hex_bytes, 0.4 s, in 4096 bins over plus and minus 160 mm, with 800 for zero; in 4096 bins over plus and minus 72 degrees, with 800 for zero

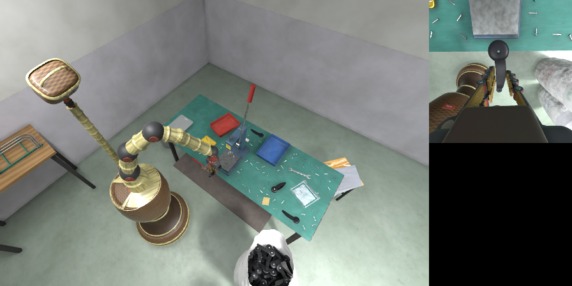R -55 1418 699, 0 100 0, 80 0 -60, 27. Base. Camera 2293, -3 83 56, 100 4 0

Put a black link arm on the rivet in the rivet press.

80282B813804800800FE77C1897802
